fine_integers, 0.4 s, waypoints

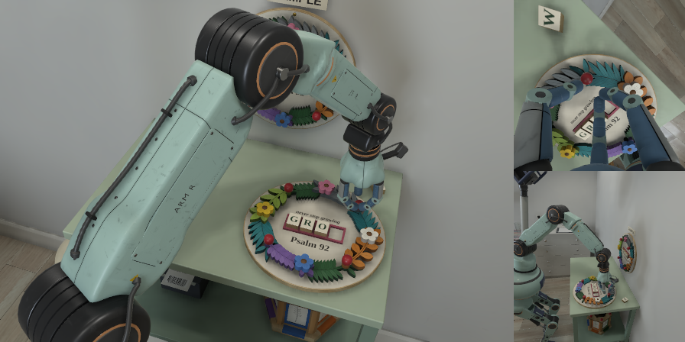R 486 -294 72, 7 -10 -99, -98 -17 -5, 19, tips 0 -36 147, 7 4 147, -8 4 147. Base. Camera -280 -272 812, 72 19 -67, 29 -96 4
48638,-29415,7206,23701,-20087,1823,1891,0,-3556,14653,708,391,14704,-765,419,14690,0,0,0

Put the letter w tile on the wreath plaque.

58440,-33862,5926,26061,-17393,247,1843,0,-3551,14649,668,403,14695,-679,377,14655,-18,7,-1
